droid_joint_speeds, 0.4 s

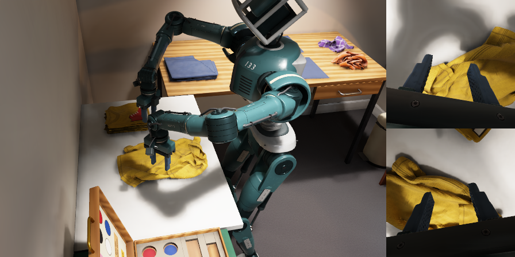R joints 100 32 -119 96 96 -65 -74, 476 -146 146, 2 1 -100, -71 -71 -2, 54. L joints 101 32 -121 96 97 -66 -74, 470 155 140, -1 2 -100, 72 -69 -2, 54. Torso joints 461. Base. Camera 591 1125 1100, -19 -76 -63, -98 22 4

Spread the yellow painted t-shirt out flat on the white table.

[-0.18, -0.32, 0.05, -0.58, 0.13, -0.01, -0.94, 0.46, -0.18, -0.27, 0.06, -0.55, 0.09, -0.01, -0.92, 0.48, -0.003, 0.000, 0.000, 0.000]
